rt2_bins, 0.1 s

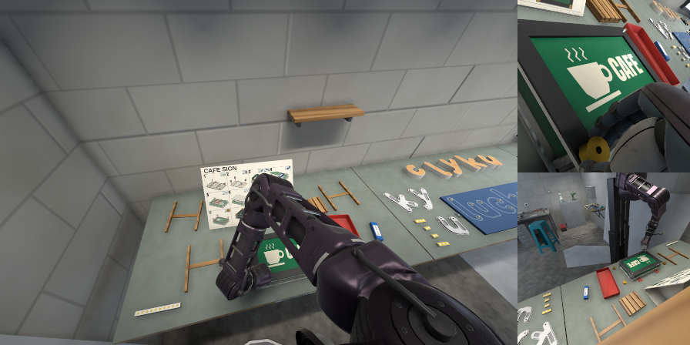R 325 -147 897, 0 0 -100, 11 -99 0, 20, tips 14 22 104, 21 53 106, 5 54 106, -8 34 48, -18 34 44. Base. Head -28 42. Camera 126 -42 1607, 66 -34 -67, -47 -89 0

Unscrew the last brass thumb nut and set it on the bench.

0 128 128 128 128 128 128 174 128 126 128 127 130 128 128 130 128 128 128 128 128 128 128 128 128 128 128 128
